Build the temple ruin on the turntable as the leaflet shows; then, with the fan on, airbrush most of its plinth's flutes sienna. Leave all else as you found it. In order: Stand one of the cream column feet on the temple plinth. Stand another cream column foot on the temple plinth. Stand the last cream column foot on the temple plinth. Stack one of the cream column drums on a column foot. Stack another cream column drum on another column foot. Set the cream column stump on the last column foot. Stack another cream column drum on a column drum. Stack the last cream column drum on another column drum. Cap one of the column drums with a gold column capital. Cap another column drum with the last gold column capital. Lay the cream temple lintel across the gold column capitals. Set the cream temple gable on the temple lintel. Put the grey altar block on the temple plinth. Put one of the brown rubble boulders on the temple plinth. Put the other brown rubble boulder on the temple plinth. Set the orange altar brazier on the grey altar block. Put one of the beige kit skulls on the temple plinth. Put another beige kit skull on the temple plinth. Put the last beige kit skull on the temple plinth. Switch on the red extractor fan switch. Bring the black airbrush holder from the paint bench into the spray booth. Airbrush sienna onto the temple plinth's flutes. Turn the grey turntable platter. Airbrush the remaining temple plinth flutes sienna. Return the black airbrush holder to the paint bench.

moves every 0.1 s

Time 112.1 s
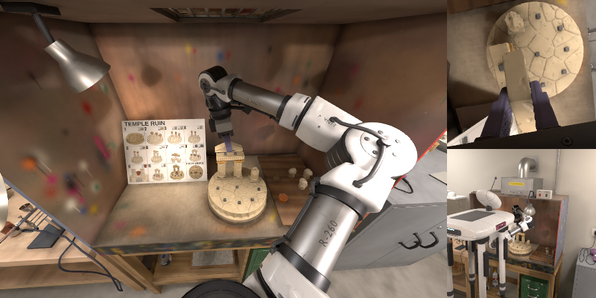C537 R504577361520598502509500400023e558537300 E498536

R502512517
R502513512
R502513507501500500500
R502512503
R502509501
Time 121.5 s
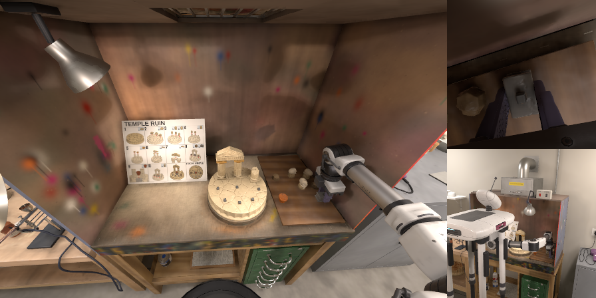C537 R604629346520598501497501400031e587570256 E498536

R488482494
R481490491
R482503492
R488513494
R495516497
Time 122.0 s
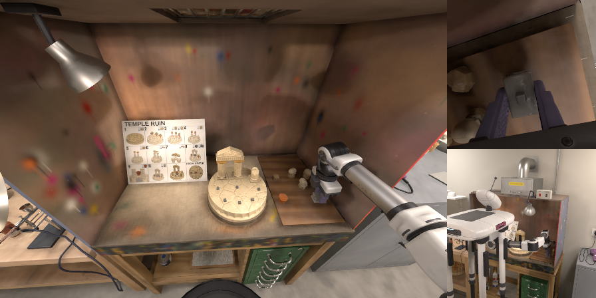C537 R597627343520598501497501400031e588569252 E498536

R498513499
R499507500
hold
hold
hold
R500501500500500500510
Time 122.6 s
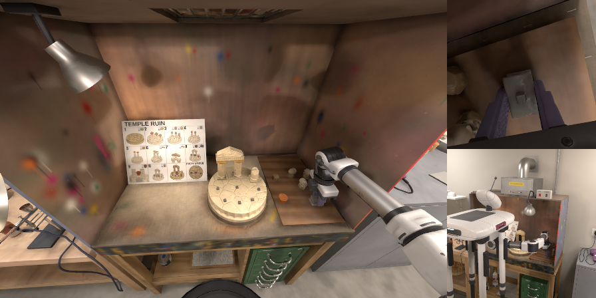C537 R597630342520598500497501400031e588571252 E498536

R500501500500500500509
hold
hold
hold
hold
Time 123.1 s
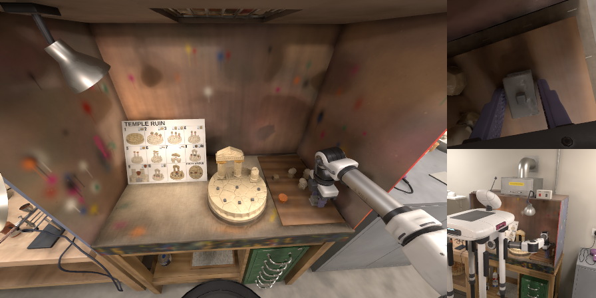C537 R597631342520598500497501400040e588571252 E498536

R500494500
R500485500
R499481500500503501500
R497485499501509503500
R494490499501516506500
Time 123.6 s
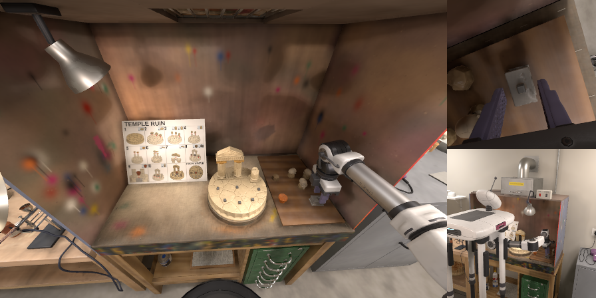C537 R596624342518598500491502400040e588568252 E498536

R491491498501524509500
R488492497503528510500
R488492496504530510500
R489493495505530510500
R489493495506530510500
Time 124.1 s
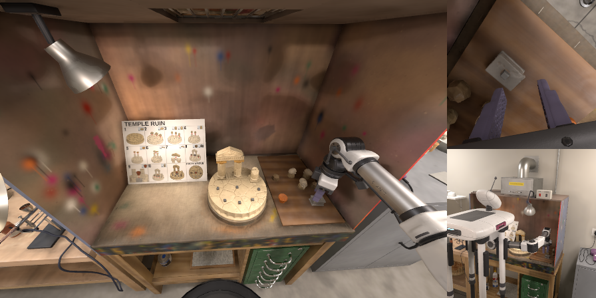C537 R589619340498600503438501422040e588570250 E498536

R493493495507530509500
R498494495508530507500
R504496496509531506500
R509497498510531506500
R512497500511529504517e498512476
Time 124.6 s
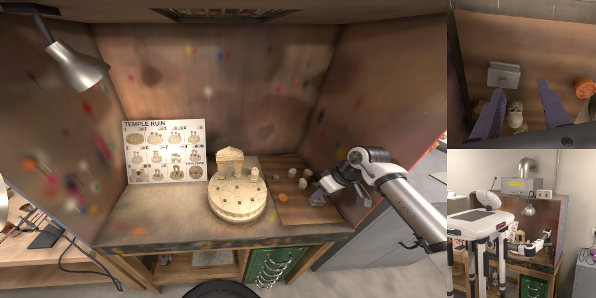C537 R590617338493597521407501464040e588573237 E498536

R514498502511528503500e498513480
R512499502509525502500
R510500502506518501500
R505501501504510501500
R503500501502504500500
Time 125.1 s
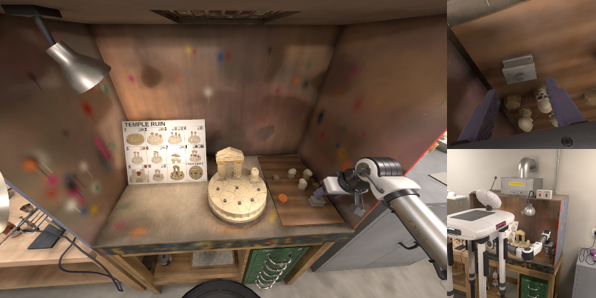C537 R596617339501593537400500502057e587578229 E498536

hold
hold
R499500500500500500500
hold
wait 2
R501508505
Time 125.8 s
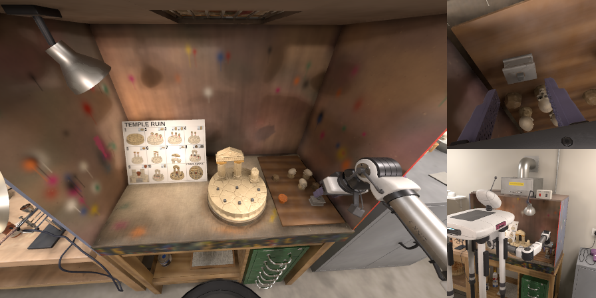C537 R596617339501593537400500503057e587578229 E498536

R501517509
R500525510501500499500
R500528507
R500522504
R500515501
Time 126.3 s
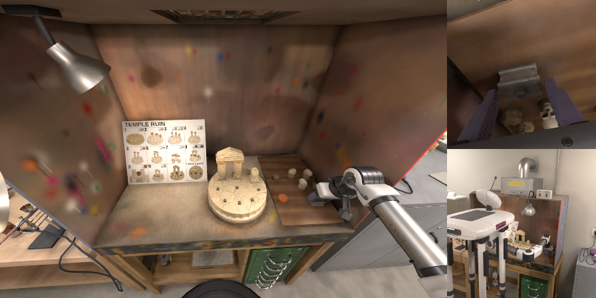C537 R596628343502593538400501503057e587584232 E498536

R500508500
hold
hold
R500500500500501500460
R500500500500501500460
R500500500500500500460
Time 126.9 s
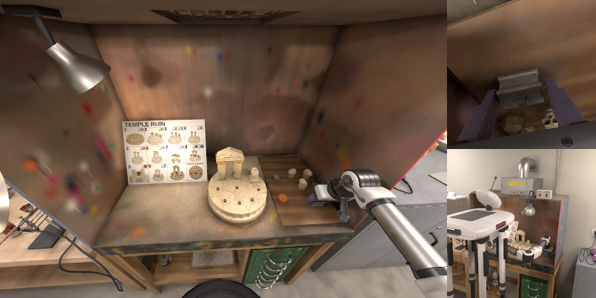C537 R596631343502592538400501504057e587585232 E498536

hold
R501500500500500500460
R500500500500500500490
R500500500500500500490
R500500500500500500490
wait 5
